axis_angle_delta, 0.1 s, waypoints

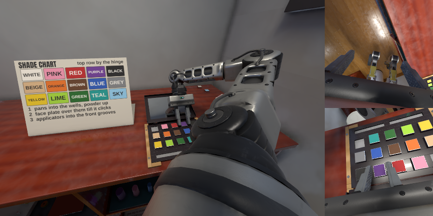R 181 -441 24, -43 49 -75, 76 65 -1, 33. L 442 147 253, 0 0 -100, 0 -100 0, 110. Base. Head -60 34. Camera 84 -77 351, 41 -72 -57, -87 -50 0

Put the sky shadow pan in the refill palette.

right position: -0.4 -1.4 3.0; rotation: 0.04 -0.09 -0.99 5.0
left position: 0.0 0.0 0.0
base: 0.0 0.0 0.0
head: 0.1 -0.1
